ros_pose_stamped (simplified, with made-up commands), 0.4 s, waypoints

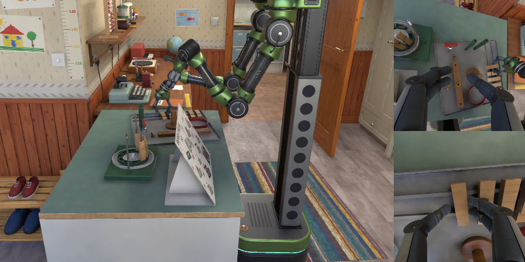R 651 -196 37, 0 0 -100, -96 -27 0, 31, tips 0 -25 145, 12 23 147, -12 24 147. L 575 114 310, 43 -16 -89, 3 -98 19, 29, tips 0 24 146, 12 -23 147, -12 -23 147. Base. Camera 416 1827 790, 1 -92 -39, -100 -2 2
right_pose: {position: {x: 0.6511, y: -0.1963, z: 0.0370}, orientation: {x: -0.796, y: 0.605, z: -0.001, w: 0.001}}
right_gripper: {position: 0.0311}
right_thumb: {thumb_x: 0.0000, thumb_y: -0.0246, thumb_z: 0.1452}
right_index: {index_x: 0.0115, index_y: 0.0233, index_z: 0.1470}
right_middle: {middle_x: -0.0115, middle_y: 0.0239, middle_z: 0.1466}
left_pose: {position: {x: 0.5753, y: 0.1140, z: 0.3096}, orientation: {x: 0.971, y: 0.036, z: 0.217, w: 0.091}}
left_gripper: {position: 0.0294}
left_thumb: {thumb_x: 0.0000, thumb_y: 0.0236, thumb_z: 0.1456}
left_index: {index_x: 0.0115, index_y: -0.0228, index_z: 0.1466}
left_middle: {middle_x: -0.0115, middle_y: -0.0230, middle_z: 0.1467}
base: {forward: 0.0000, left: 0.0000, turn_left: 0.000}

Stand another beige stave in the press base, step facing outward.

right_pose: {position: {x: 0.6512, y: -0.1965, z: 0.0278}, orientation: {x: -0.796, y: 0.605, z: -0.001, w: 0.002}}
right_gripper: {position: 0.0306}
right_thumb: {thumb_x: 0.0000, thumb_y: -0.0238, thumb_z: 0.1451}
right_index: {index_x: 0.0115, index_y: 0.0235, index_z: 0.1470}
right_middle: {middle_x: -0.0115, middle_y: 0.0243, middle_z: 0.1462}
left_pose: {position: {x: 0.5752, y: 0.1140, z: 0.3097}, orientation: {x: 0.971, y: 0.035, z: 0.217, w: 0.091}}
left_gripper: {position: 0.0298}
left_thumb: {thumb_x: 0.0000, thumb_y: 0.0238, thumb_z: 0.1451}
left_index: {index_x: 0.0115, index_y: -0.0237, index_z: 0.1466}
left_middle: {middle_x: -0.0115, middle_y: -0.0234, middle_z: 0.1464}
